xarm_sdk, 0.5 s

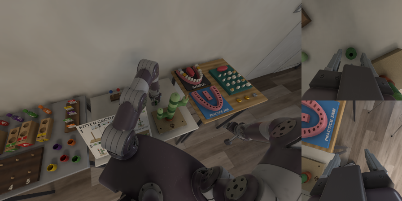R 410 -327 218, 40 -15 -90, -34 -94 1, 78. L 523 220 57, 20 1 -98, 7 -100 0, 60. Base. Head 25 57. Camera 7 29 888, 50 23 -84, 42 -91 0
right.set_servo_cartesian([410.0, -326.5, 218.3, 179.6, -25.5, -19.8])
right.set_gripper_position(708)
left.set_servo_cartesian([523.3, 219.9, 57.3, 179.9, -11.4, 4.0])
left.set_gripper_position(540)
base.move(0.0, 0.0, 0.0)
head.move(24.6, 56.7)

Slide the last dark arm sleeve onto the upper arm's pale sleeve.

right.set_servo_cartesian([410.1, -326.5, 218.2, 179.6, -25.5, -19.8])
left.set_servo_cartesian([519.3, 219.6, 46.5, 179.9, -11.4, 4.0])
